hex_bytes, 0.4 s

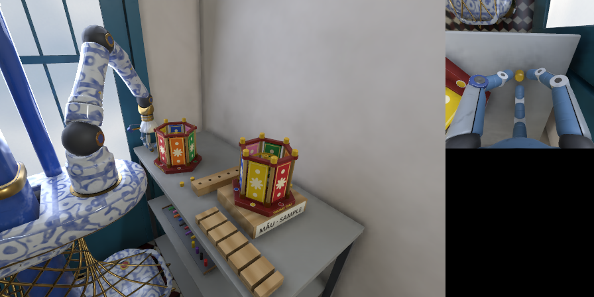R -368 515 1017, 0 100 0, -12 0 99, 27, tips 0 -22 147, 19 11 147, -18 11 146. Base. Camera 542, 1 46 89, 100 -2 0

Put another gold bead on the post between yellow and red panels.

8077FE875800800800E5480085D8007AD7D480182E7EC80D800800800
